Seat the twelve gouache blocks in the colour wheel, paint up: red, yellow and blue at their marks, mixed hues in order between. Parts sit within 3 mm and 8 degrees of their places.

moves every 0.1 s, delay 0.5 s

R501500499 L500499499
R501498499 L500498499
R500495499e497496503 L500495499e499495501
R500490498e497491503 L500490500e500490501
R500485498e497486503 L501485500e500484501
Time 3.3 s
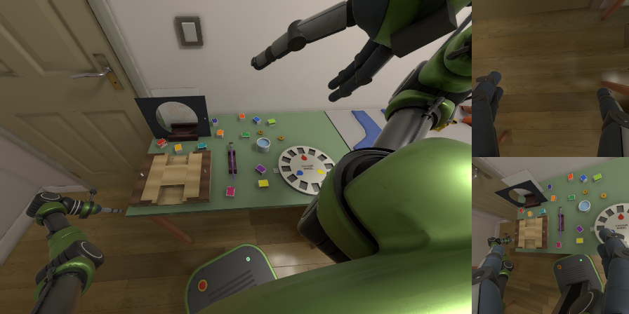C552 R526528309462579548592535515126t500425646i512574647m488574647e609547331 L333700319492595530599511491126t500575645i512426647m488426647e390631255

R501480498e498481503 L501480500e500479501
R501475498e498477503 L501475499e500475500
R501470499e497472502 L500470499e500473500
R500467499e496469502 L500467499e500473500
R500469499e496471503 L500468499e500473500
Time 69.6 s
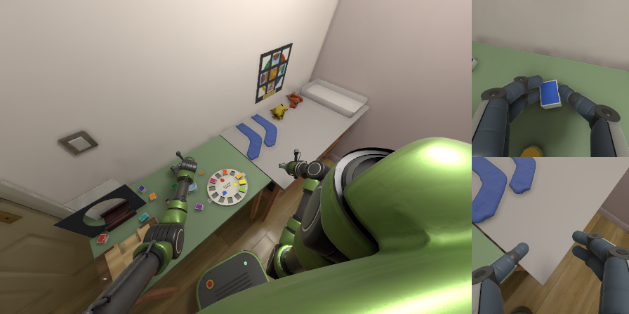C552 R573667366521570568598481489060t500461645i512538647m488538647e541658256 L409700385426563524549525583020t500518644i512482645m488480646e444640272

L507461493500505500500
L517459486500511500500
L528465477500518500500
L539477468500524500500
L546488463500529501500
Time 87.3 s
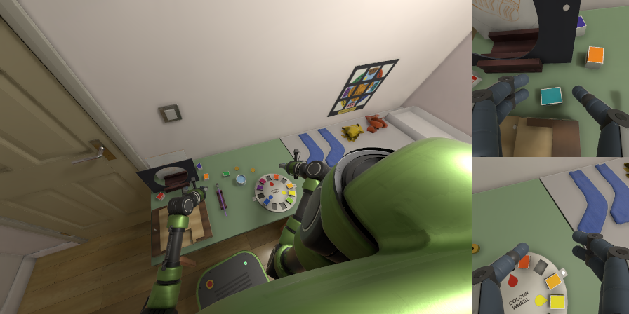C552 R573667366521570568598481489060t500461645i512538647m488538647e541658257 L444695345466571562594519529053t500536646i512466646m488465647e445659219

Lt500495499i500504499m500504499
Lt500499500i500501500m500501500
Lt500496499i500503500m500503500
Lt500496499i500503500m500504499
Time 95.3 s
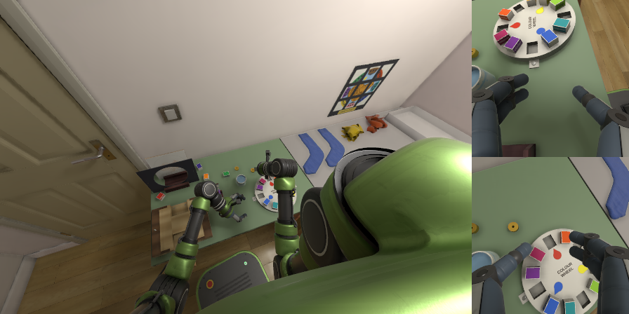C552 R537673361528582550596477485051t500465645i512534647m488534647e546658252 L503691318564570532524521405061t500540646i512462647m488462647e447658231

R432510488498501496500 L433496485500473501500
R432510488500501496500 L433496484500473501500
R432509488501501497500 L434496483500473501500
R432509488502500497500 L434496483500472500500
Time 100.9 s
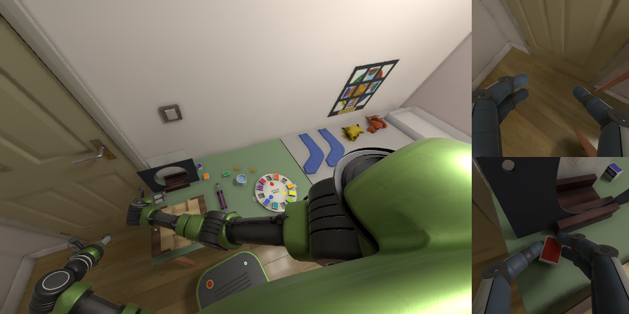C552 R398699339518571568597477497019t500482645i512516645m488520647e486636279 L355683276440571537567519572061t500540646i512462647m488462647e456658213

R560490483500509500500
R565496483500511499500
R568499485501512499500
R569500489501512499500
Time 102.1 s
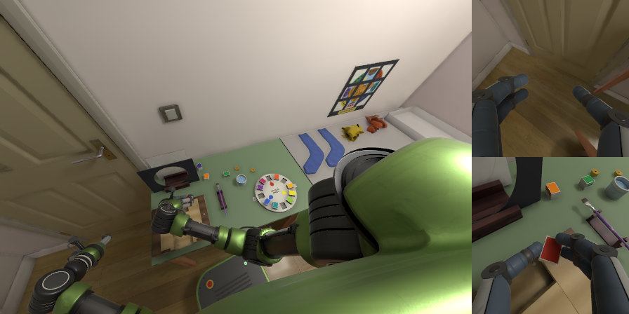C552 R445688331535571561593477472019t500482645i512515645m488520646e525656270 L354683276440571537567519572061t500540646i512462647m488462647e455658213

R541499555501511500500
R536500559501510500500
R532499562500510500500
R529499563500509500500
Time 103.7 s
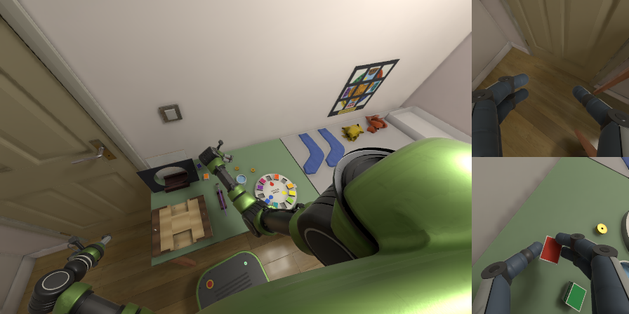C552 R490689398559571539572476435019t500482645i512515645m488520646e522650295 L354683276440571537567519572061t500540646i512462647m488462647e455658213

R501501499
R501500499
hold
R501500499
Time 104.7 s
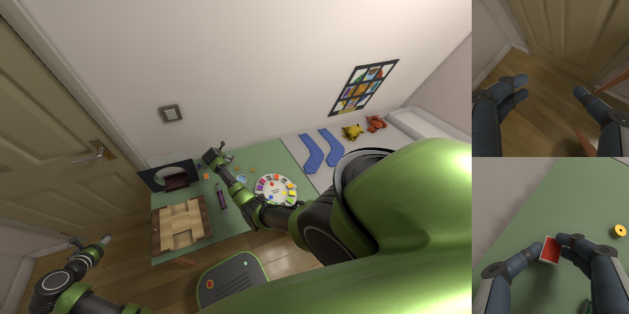C552 R491697401559571539572477434019t500482645i512515645m488520646e521649297 L354683276440571537567519572061t500540646i512462647m488462647e455658213

R501500499
hold
hold
hold
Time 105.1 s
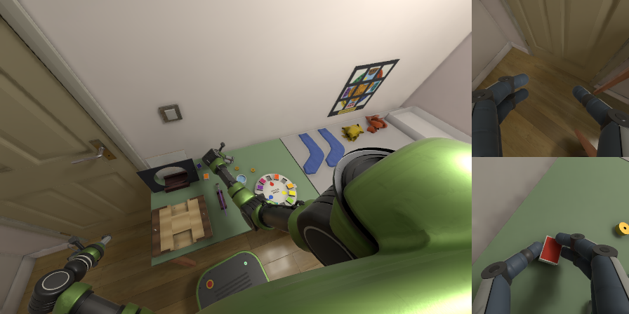C552 R491700401559571539571477434019t500482645i512515645m488520646e521649298 L354683276440571537567519572061t500540646i512462647m488462647e455658213

Rt500502499m500496499
Rt500501500m500498500
R501499499t500499500i500501500m500501500
Rt500498500i500502500m500502500
Rt500497500i500504500m500504500
Rt500496500i500505500m500505500
Rt500487500i500514501m500512500
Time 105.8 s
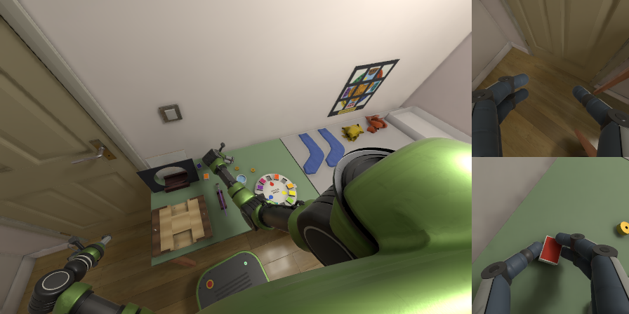C552 R491700401559571539572477434019t500481645i512515645m488520646e521649298 L354683276440571537567519572061t500540646i512462647m488462647e455658213

Rt500483500i500518501m500515500
Ri500516501m500512500
Rt500492500
hold
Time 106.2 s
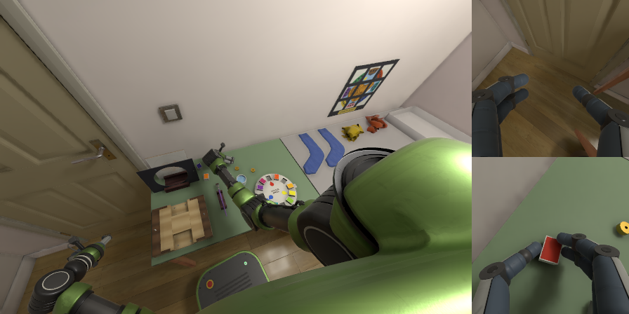C552 R491700401559571539572477434024t500479645i512518645m488523647e521649298 L354683276440571537567519572061t500540646i512462647m488462647e455658213

hold
hold
hold
R501498500
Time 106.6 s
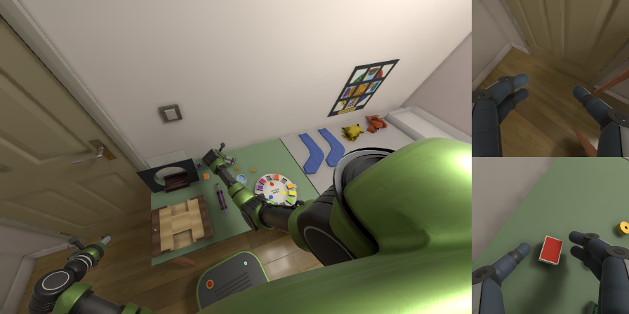C552 R491700401559571539572477434056t500463645i512535646m488536647e521649298 L354683276440571537567519572061t500540646i512462647m488462647e455658213

R501494500
R501489499
R501485499501494500500
R501484498501487501500
R502487497501476501500
R503491497501467501500
R504496497501462501500
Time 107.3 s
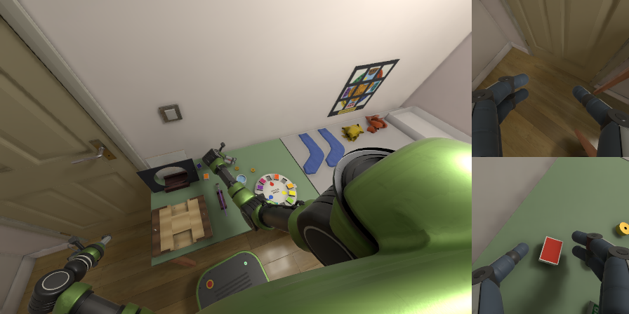C552 R491699401559571539572477434059t500461645i512537646m488538647e521649298 L354683276440571537567519572061t500540646i512462647m488462647e455658213

R504498497501460501500
R503498498501459501500
R503498498501459501500
R502498499501459501500
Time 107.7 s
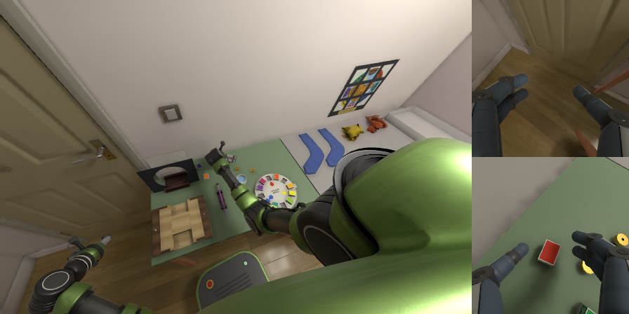C552 R491695401551571548582478447059t500461645i512537646m488538647e524651294 L354683276440571537567519572061t500540646i512462647m488462647e455658213

R503499499501459502500
R502498500501458502500
R502498499500459502500
R502498500500465502500
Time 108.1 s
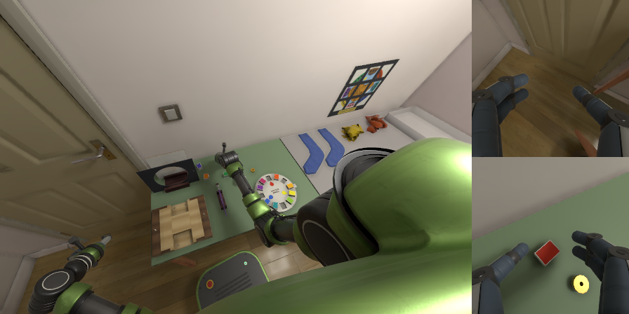C552 R492694401521571567597478493059t500461645i512537646m488538647e535656284 L354683276440571537567519572061t500540646i512462647m488462647e455658213

R502498500500473501500
R501499500500483501500
hold
hold
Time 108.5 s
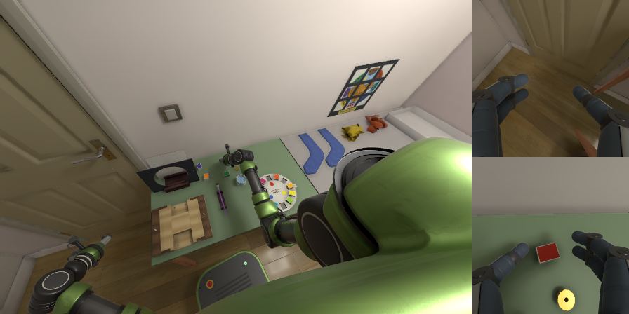C552 R491694401487571569591480537059t500461645i512537646m488538647e539656285 L354683276440571537567519572061t500540646i512462647m488462647e455658213

hold
R501499499
hold
R501504499t500508500i500492500m500492500
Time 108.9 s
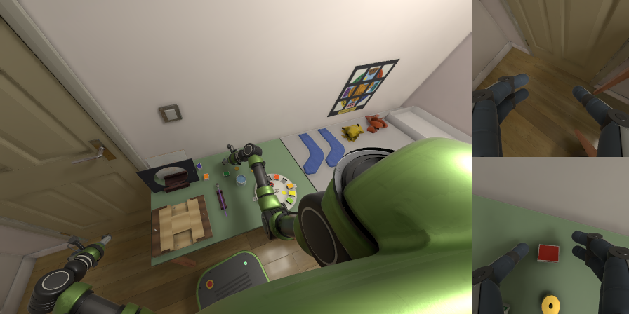C552 R491694400470570564579481558059t500461645i512537646m488538647e540655290 L354683276440571537567519572061t500540646i512462647m488462647e455658213

R501512499500499500500t500512500i500488500m500488500
R500517499t500512500i500488500m500488500
R500516499t500502500i500499500m500499500
R500512499t500504499i500497499m500496499
Rt500503500i500497500m500496500
R501503499t500504500
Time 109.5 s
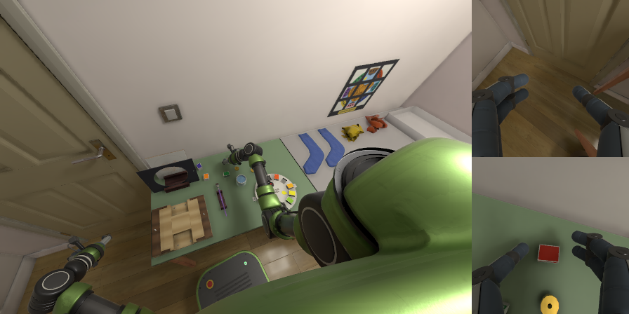C552 R491694400469571564579481559053t500465645i512534646m488535647e540655290 L354683276440571537567519572061t500540646i512462647m488462647e455658213

Rt500504501i500496501m500496501
Rt500501500i500499500m500499500
Rt500505499i500497499m500496499
Ri500497499
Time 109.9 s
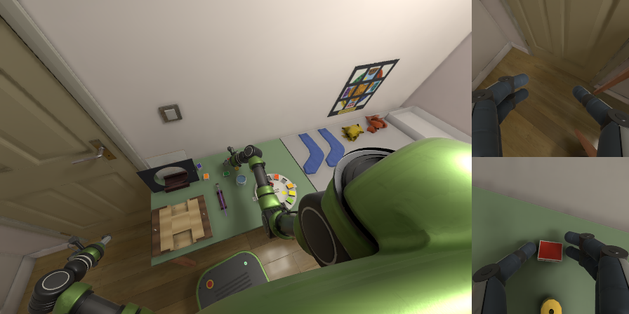C552 R491699400469571564578481559039t500471645i512528646m488528647e540655291 L354683276440571537567519572061t500540646i512462647m488462647e455658213

Rt500505499i500496500m500495499
Ri500497500
Rt500504499m500494499
R500500499
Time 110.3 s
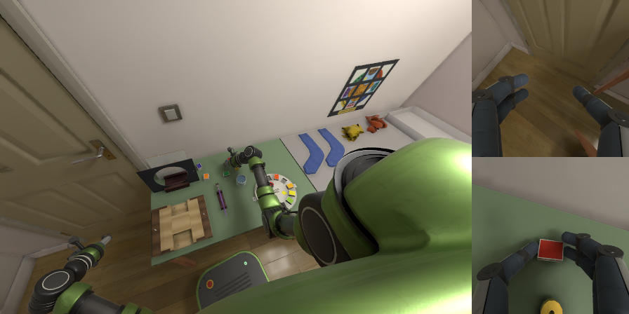C552 R491700400469571564578481559031t500476645i512523647m488524647e540655291 L354683276440571537567519572061t500540646i512462647m488462647e455658213

Rm500495499
R499500499t500502500i500501500m500496499
hold
Rt500501500i500502500m500497499
hold
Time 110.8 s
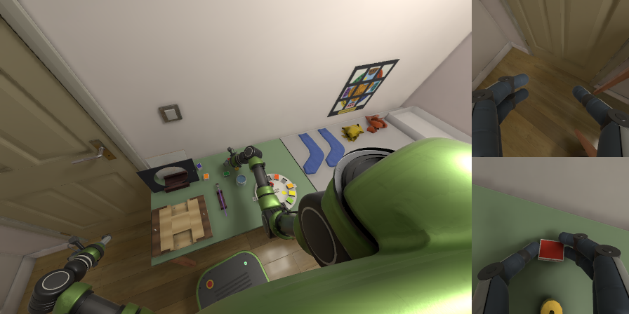C552 R491700400469571564578481559027t500478645i512519646m488524647e540655291 L354683276440571537567519572061t500540646i512462647m488462647e455658213

hold
R501492499
R501484499m500495499
R505473496500504500500t500502499i500499500
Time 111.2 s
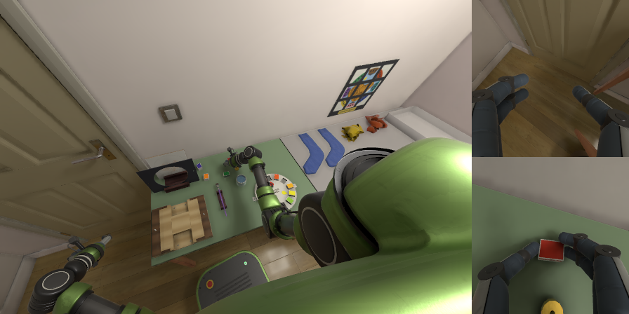C552 R491700400469571564578481559028t500477645i512521646m488524647e540655291 L354683276440571537567519572061t500540646i512462647m488462647e455658213

R510468493500509499500t500503499
R521471486500518499500
R530477481501527500500
R538486475501534500500
R543492473501539500500
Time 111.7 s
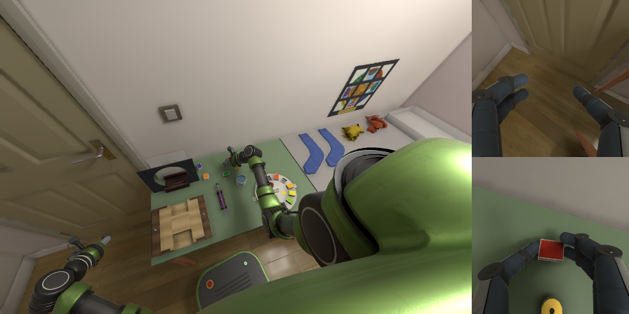C552 R492696400469571564579481559028t500477645i512521646m488523647e540655290 L354683276440571537567519572061t500540646i512462647m488462647e455658213

R545496472500541500500
R546499472500542500500
R546499472501543500500
R546499472501543500500
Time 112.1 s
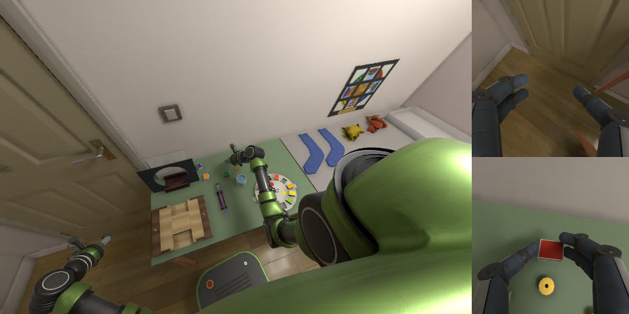C552 R500689395487571569591480537027t500477645i512520646m488523647e542657279 L354683276440571537567519572061t500540646i512462647m488462647e455658213

R546499473501543500500
R546499473500542500500
R547500474500542499500
R547499474500542499500
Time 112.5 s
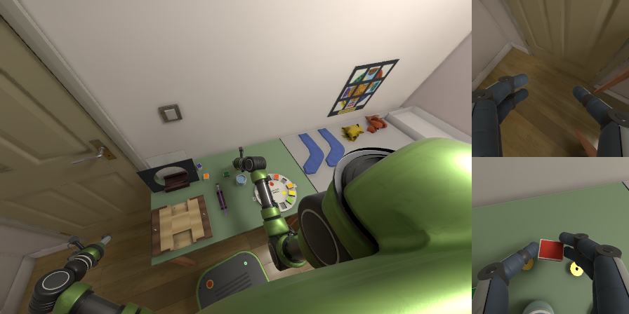C552 R516688386520571567598480492027t500477645i512520646m488523647e545659265 L354683276440571537567519572061t500540646i512462647m488462647e455658213

R545499476500540499500
R541500478500537500500
R532504482500529500500
R523510487500521499500
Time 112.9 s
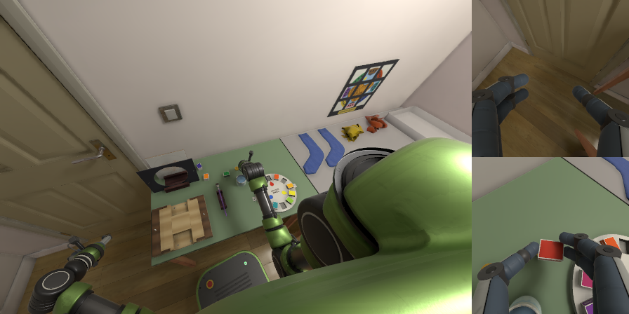C552 R531688377549571551583480448027t500477645i512520646m488523647e547659259 L354683276440571537567519572061t500540646i512462647m488462647e455658213

R513517492500512499500
R507521496
R503517498
hold
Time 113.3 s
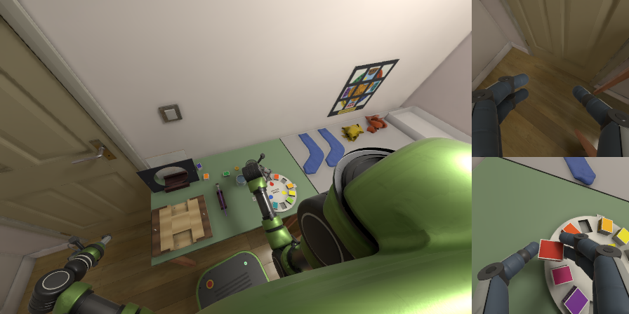C552 R545688369565571527555480419027t500477645i512520646m488523647e546659259 L354683276440571537567519572061t500540646i512462647m488462647e455658213

hold
hold
R500500499
hold
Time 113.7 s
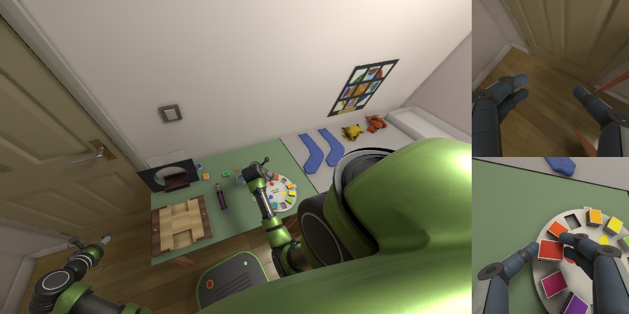C552 R549694367568570520546480414027t500477645i512520646m488523647e546659260 L354683276440571537567519572061t500540646i512462647m488462647e455658213

hold
R501501499
R501503499501500501500
R501505499
R501506499
R500507499500500500500
R500507499
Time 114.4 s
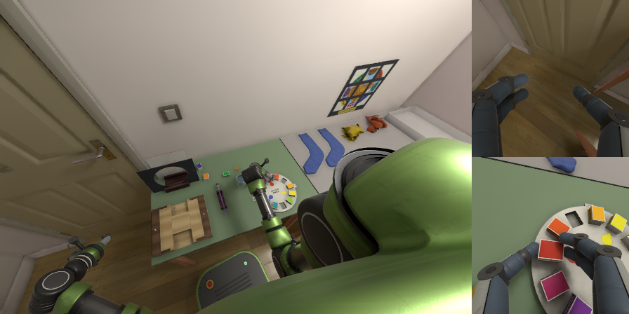C552 R549695367568570520546480414027t500477645i512520646m488523647e546659259 L354683276440571537567519572061t500540646i512462647m488462647e455658213

R500507499
R500505500
hold
R501501499
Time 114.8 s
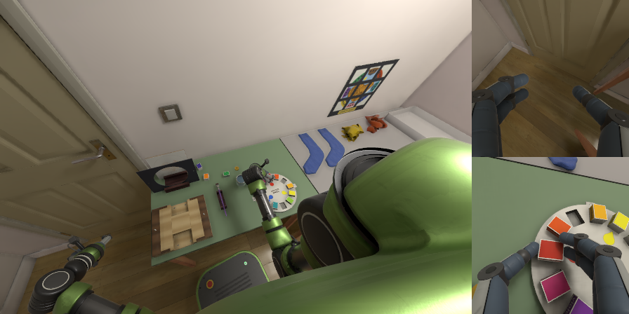C552 R549697367568571520546481413027t500477645i512520646m488523647e547659259 L354683276440571537567519572061t500540646i512462647m488462647e455658213

R501501499
hold
hold
Rt500501500m500498500 L502500496500493500500
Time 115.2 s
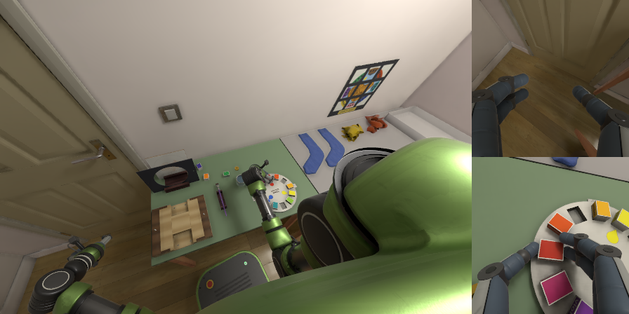C552 R549699367568571520546480413027t500477645i512520646m488523647e547659259 L354683276440571537567519572061t500540646i512462647m488462647e455658213

R501500499t500499500m500499500 L504501493500486500500
Rt500498500i500502500m500501500 L506503488500477500500
R501498499t500497500i500503500m500503500 L507503485500470500500
R501495499t500495500i500505500m500504499 L508504482500465500500
R500490500t500490500i500509500m500507499 L508503481500464501500
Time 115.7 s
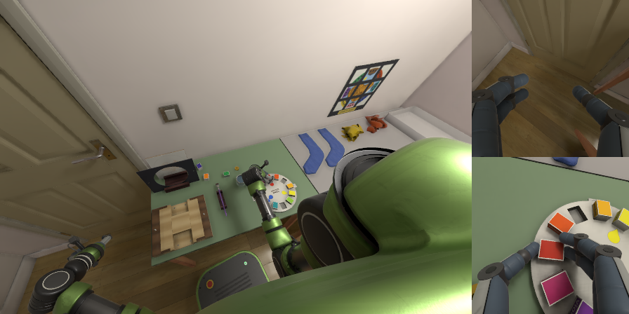C552 R549699367568571520546481413027t500478645i512520646m488524647e547659259 L354683276439571536566519573061t500540646i512462647m488462647e455658213

R495485501500496500500t500486501i500514501m500512500 L507503481500463501500
R489481502500492500500i500512500m500510500 L507503482500464501500
R481479503500485500500 L506503483501464501500
R475478505500481500500i500504500 L506503484501467501500
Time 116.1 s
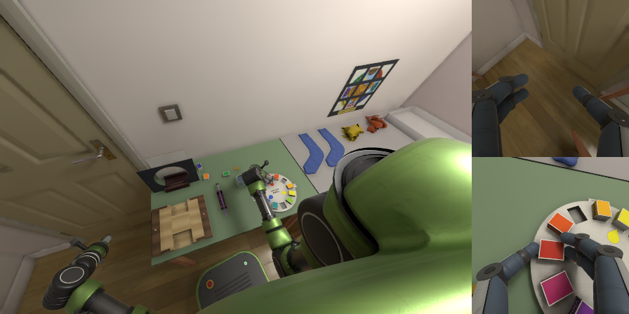C552 R549699367568571520546480413032t500475645i512523646m488526647e547659259 L356684271432571516541519589061t500540646i512462647m488462647e462657208

R470479507500477500500 L505502486501472501500
R469480508501476500500 L504501489501479500500
R470481507501476501500 L502501493500487500500
R472482506500478501500
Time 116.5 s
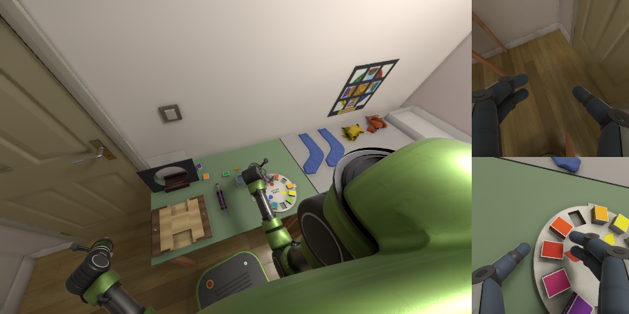C552 R546693368566571525552480417057t500462646i512536646m488537647e547659259 L358686265431571487502520598061t500540646i512462647m488462647e463656203

R476485505500482501500
R482489504500486500500 L501500499500499500500
R490494502
hold
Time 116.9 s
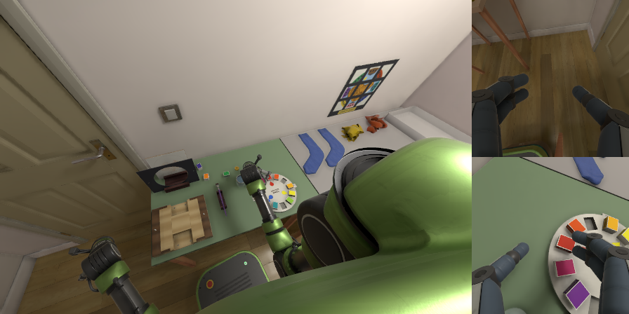C552 R536687371558570541572480433059t500461646i512537647m488538647e548658257 L359686261436571470476519595061t500540646i512462647m488462647e461656202

R499498500
L500499499
hold
hold
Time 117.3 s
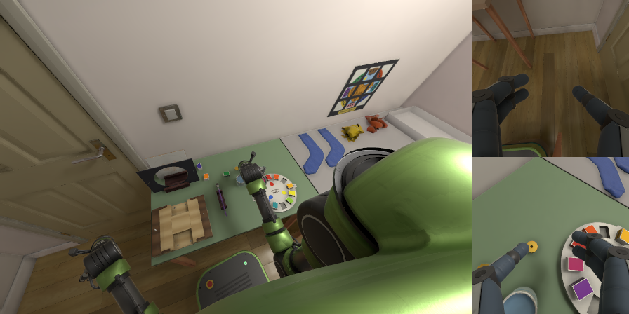C552 R529683373550571550582481446059t500461646i512537647m488538647e548658257 L359687261437571468474519595061t500540646i512462647m488462647e460656202

hold
hold
L500500498
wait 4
B501495493
B502487482
B504477468
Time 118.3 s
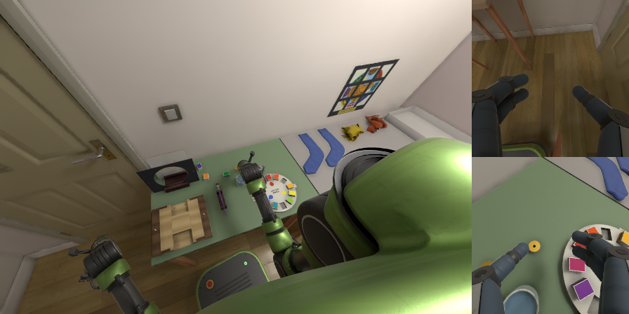C552 R529683373549571551583481448059t500461646i512538647m488538647e548658257 L359687260437571468474519595061t500540646i512462647m488462647e460656202

B505468455
B506459443
B506452434
B506448427
B506445422
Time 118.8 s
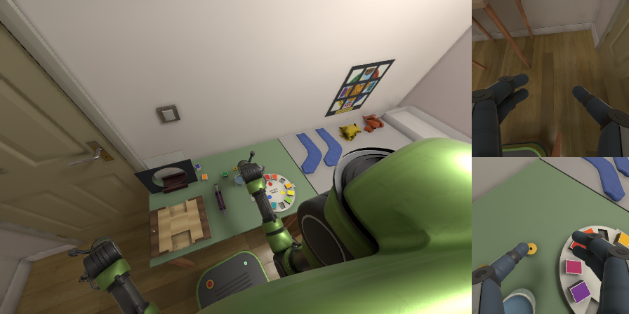C552 R529682374549570551583480448059t500461646i512537647m488538647e551658259 L360687261437571468474519595061t500540646i512462647m488462647e463656205

B506443419
B507442419
B506444422
B506448427
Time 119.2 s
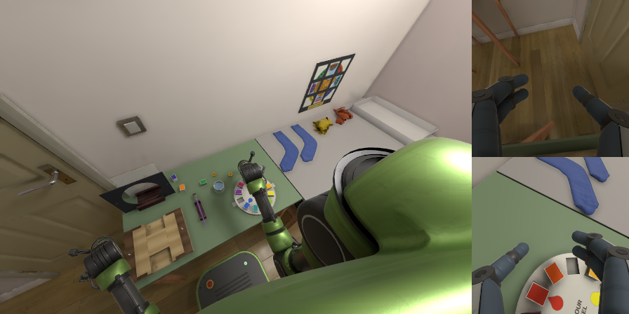C552 R529683373549571551583480448059t500461646i512537647m488538647e551658257 L360687260437571468474519595061t500540646i512462647m488462647e463656205

B506454435
B506461444
B504469455
B503478468
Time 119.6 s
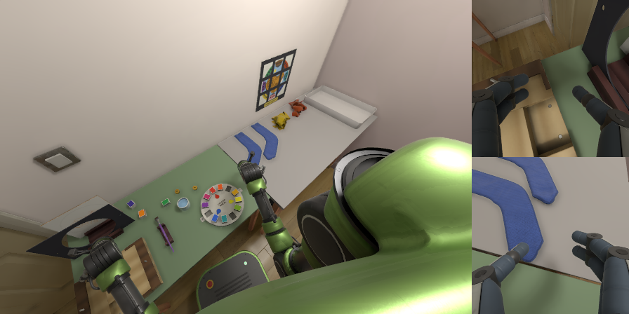C552 R529683373549571551583481448059t500461646i512538647m488538647e551658257 L359687260437571468474519594061t500540646i512462647m488462647e462656205

B502487482
hold
hold
hold
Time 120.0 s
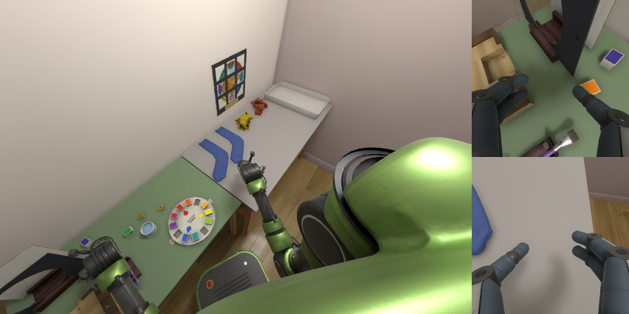C552 R528683373548571551583481448059t500461646i512538647m488538647e548658256 L359686260437570468473519594061t500540646i512462647m488462647e460656203

hold
hold
hold
L494502499500496500500
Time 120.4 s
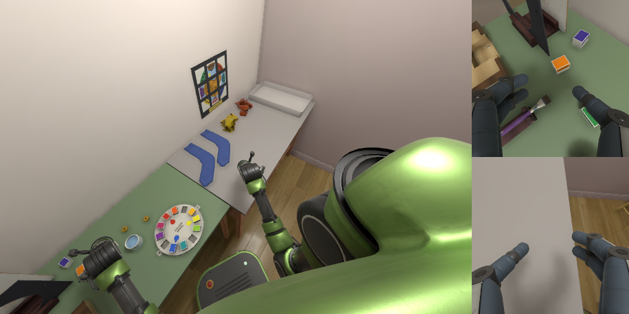C552 R528683373549571551583481448059t500461646i512538647m488538647e547658257 L358686260437571468473519594061t500540646i512462647m488462647e460656202

L484505498500492500500
L472509497500487500500
L465512496500483500500
L461513496500481500500
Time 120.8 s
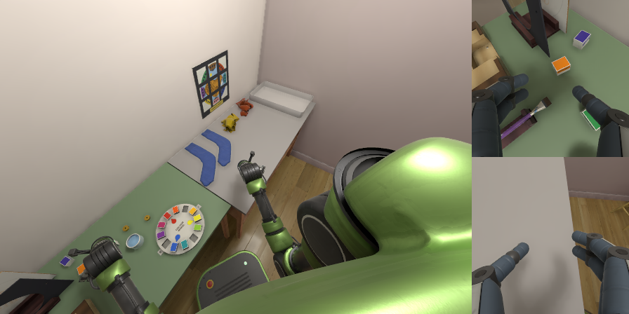C552 R529683373549571551583481448059t500461646i512538647m488538647e548658257 L359687260437571468474519595061t500540646i512462647m488462647e460656202

L462513496500481500500
L468510496500484501500
L476507497500488501500
L486504498
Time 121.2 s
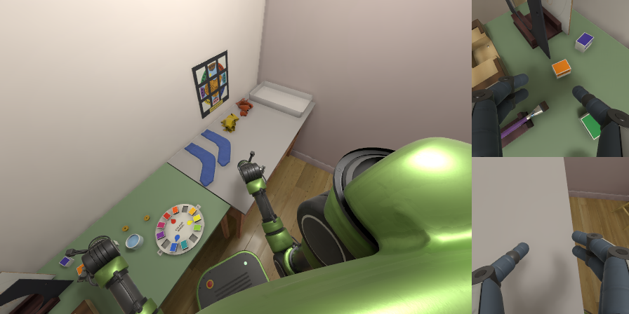C552 R529683373549571551583481448059t500461646i512538647m488538647e548658257 L353689260440571462465519592061t500540646i512462647m488462647e455658208

hold
L499500499
hold
hold
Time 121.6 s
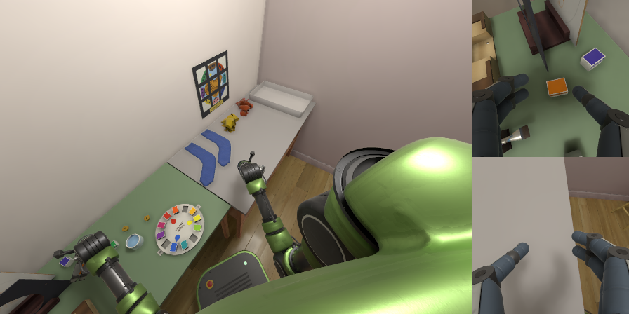C552 R529683373549571551583481448059t500461646i512538647m488538647e548658257 L342693258449571451447520583061t500540646i512462647m488462647e445659217

L501507499t500492500i500509500m500509500
L501515499t500488500i500512500m500512500
L501518499t500488500i500512500m500512500
L500516499t500495500i500503500m500503500
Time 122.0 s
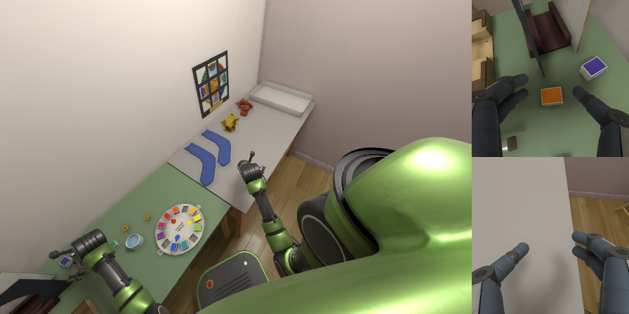C552 R529683373549571551583481448059t500461646i512538647m488538647e548658257 L339694258451570449444519580061t500540646i512462647m488462647e443659218

L500510500501500500500t500495499i500504499m500504499
Lt500496500i500504500m500504500
Lt500497499i500503499m500503499
Lt500495499i500505499m500505499
L501500499t500499500i500501500m500501500
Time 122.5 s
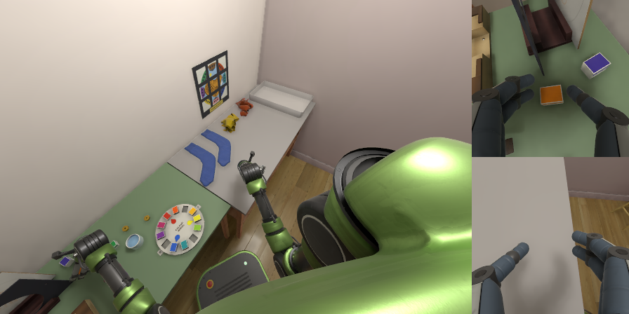C552 R529683373549571551583481448059t500461646i512538647m488538647e548658257 L339698258451570449444519580039t500529646i512473647m488473647e444659218

Lt500496499i500503499m500503499
Lt500496499m500504499
Lt500495499i500503499m500505499
L500494499i500502500
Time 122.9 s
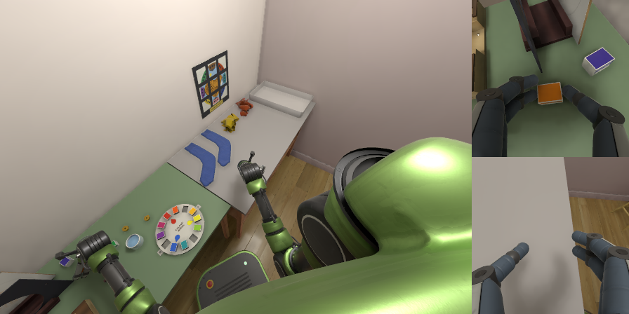C552 R529683373549571551583481448059t500461646i512538647m488538647e548658257 L339700258451571449444519580031t500524645i512477646m488476646e444659218

L500486499
L503473501500501500500i500501500m500506499
L509461505500502500500i500501500
L520459512500505500500
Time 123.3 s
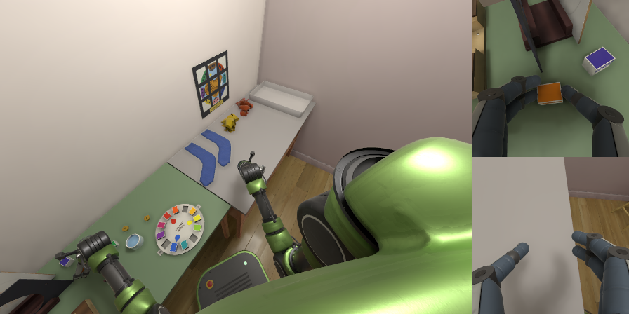C552 R529683373549571551583481448059t500461646i512538647m488538647e548658257 L339700258451571449444519580028t500523645i512479645m488476646e444659218

L532466520500508500500
L544477527500511500500m500505499
L551488532500513500500t500497499
L555495535500514500500t500498500i500499501m500504499
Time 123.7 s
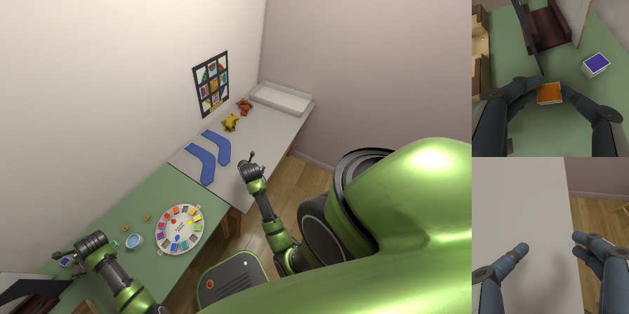C552 R529683373549571551583481448059t500461646i512538647m488538647e548658257 L340695258451571449444519581027t500522645i512481645m488476647e444659218

L557499536500514499500
L558500536500514499500
L558500536500514499500t500498500
L558500536500515500500t500499500i500499500
